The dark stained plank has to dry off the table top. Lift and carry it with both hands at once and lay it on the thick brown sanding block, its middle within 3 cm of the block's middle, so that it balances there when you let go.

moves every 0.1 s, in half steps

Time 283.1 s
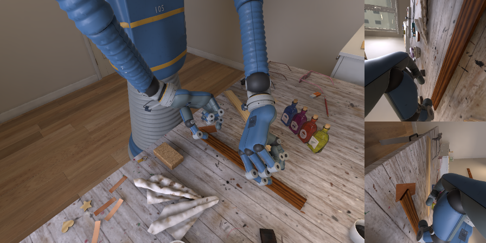C542 R526642389553562441574501567032t529535681i529615684m511570620r482565606e437498371 L571642339553562442574499567032t529465681i529385683m510430620r482435607e552525482

R501556498e508564496 L497554508
R499548502e505556496 L496544509
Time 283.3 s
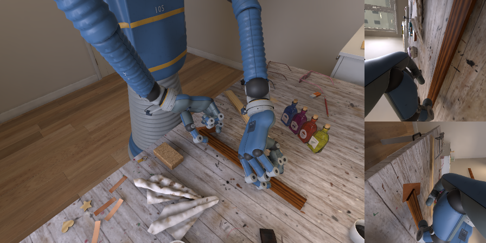C542 R527647389553561441574501567032t529535681i529615684m511570620r482565606e439502371 L572647339553562442574499567032t529465681i529385683m510430620r482435607e552532482

R499540502 L495538511
R498534503 L495528511
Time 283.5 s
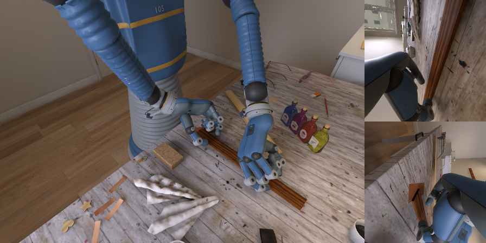C542 R527650389553561441574501567032t529535681i529615684m511570620r482565606e439506371 L572651339553562442574499567032t529465681i529385683m510430620r482435607e551536483

R500526503 L495520511
L493510513
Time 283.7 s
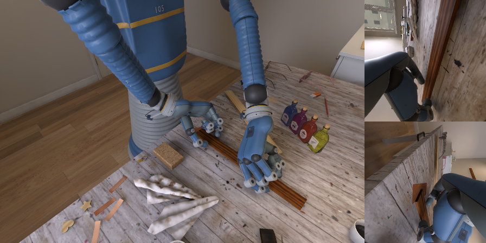C542 R527652389553561441574501567031t528535681i529615684m511570620r482565606e439509371 L572652339553562442574499567031t528465681i529385683m510430620r482435607e550540483

Lt501500501
hold
